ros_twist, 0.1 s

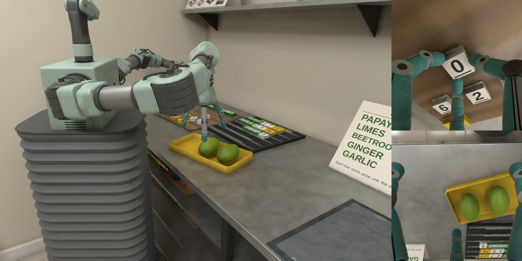R 440 -110 188, 0 0 -100, 0 100 0, 142, tips 0 -82 147, 71 41 147, -71 41 147. L 325 750 29, 0 1 -100, 59 -81 -1, 38, tips 0 27 146, 24 -13 146, -23 -12 146. Base. Camera 411 -1002 523, 0 93 -36, 100 0 0

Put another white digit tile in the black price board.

right_twist: {linear: {x: 0.000, y: 0.000, z: 0.000}, angular: {x: 0.00, y: 0.00, z: 0.00}}
right_gripper: {position: 0.142}
right_thumb: {thumb_x: 0.000, thumb_y: 0.000, thumb_z: 0.000}
right_index: {index_x: 0.000, index_y: 0.000, index_z: 0.000}
right_middle: {middle_x: 0.000, middle_y: 0.000, middle_z: 0.000}
left_twist: {linear: {x: -0.026, y: -0.044, z: 0.116}, angular: {x: -0.03, y: -0.07, z: 0.35}}
left_gripper: {position: 0.023}
left_thumb: {thumb_x: 0.000, thumb_y: 0.000, thumb_z: 0.000}
left_index: {index_x: 0.000, index_y: 0.000, index_z: 0.000}
left_middle: {middle_x: 0.000, middle_y: 0.000, middle_z: 0.000}
cmd_vel: {linear: {x: 0.000, y: 0.000}, angular: {z: 0.00}}
